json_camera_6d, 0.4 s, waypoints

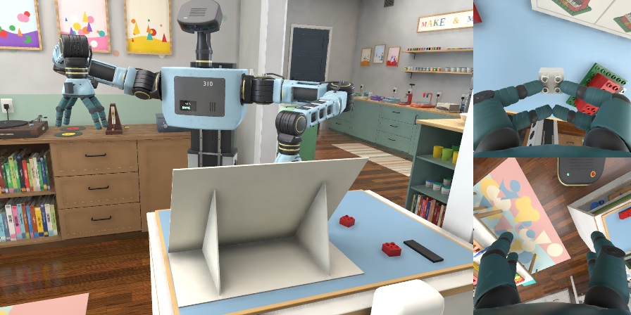R -471 -105 1002, -3 96 28, 98 8 -16, 112, tips 19 -66 131, 19 66 131, -19 66 131, -19 -66 131. L 147 114 985, -3 96 27, -86 11 -49, 20, tips 19 17 109, 19 -19 109, -19 -7 105, -19 8 105. Base. Camera 460, 3 -96 -27
{"right": {"position": [-0.471, -0.105, 1.002], "rotation": [0.173, -0.266, 0.948, 0.984, 0.078, -0.158], "gripper": 0.112, "thumb": [0.019, -0.066, 0.131], "index": [0.019, 0.066, 0.131], "middle": [-0.019, 0.066, 0.131], "ring": [-0.019, -0.066, 0.131]}, "left": {"position": [0.147, 0.114, 0.985], "rotation": [0.503, 0.247, -0.829, -0.864, 0.113, -0.491], "gripper": 0.020, "thumb": [0.019, 0.017, 0.109], "index": [0.019, -0.019, 0.109], "middle": [-0.019, -0.007, 0.105], "ring": [-0.019, 0.008, 0.105]}, "base": [0.000, 0.000, 0.000]}

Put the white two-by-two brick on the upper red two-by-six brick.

{"right": {"position": [-0.470, -0.106, 1.002], "rotation": [0.173, -0.265, 0.949, 0.984, 0.077, -0.158], "gripper": 0.112, "thumb": [0.019, -0.066, 0.131], "index": [0.019, 0.066, 0.131], "middle": [-0.019, 0.066, 0.131], "ring": [-0.019, -0.066, 0.131]}, "left": {"position": [0.048, 0.114, 0.993], "rotation": [0.072, 0.277, -0.958, -0.997, -0.011, -0.078], "gripper": 0.005, "thumb": [0.019, 0.011, 0.106], "index": [0.019, -0.010, 0.104], "middle": [-0.019, -0.008, 0.105], "ring": [-0.019, 0.008, 0.105]}, "base": [0.000, 0.000, -0.001]}
